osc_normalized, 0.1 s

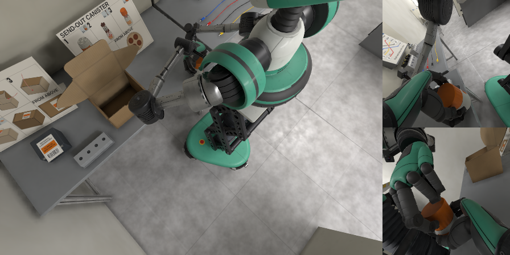R 294 6 929, -92 7 -38, 6 100 4, 51, tips 15 12 124, 21 77 126, 4 79 125, -12 80 122, -28 74 109. L 302 4 985, 0 0 -100, -14 99 0, 55, tips 15 -12 124, 24 -82 125, 6 -82 125, -10 -41 57, -21 -41 52. Base. Camera -124 526 1846, 21 -25 -94, -72 -69 2

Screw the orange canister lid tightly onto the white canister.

[0.000, 0.000, 0.000, 0.000, 0.000, 0.000, 0.23, 0.000, 0.000, 0.000, 0.000, 0.000, 0.000, 0.000, 0.000, 0.000, 0.000, 0.000, 0.000, 0.000, 0.000, 0.000, 0.002, 0.001, -0.005, -0.005, 0.003, -0.310, 0.17, 0.000, 0.000, 0.000, 0.000, 0.000, 0.000, 0.000, 0.000, 0.000, 0.000, 0.000, 0.000, 0.000, 0.000, 0.000, 0.000, 0.000, 0.000]
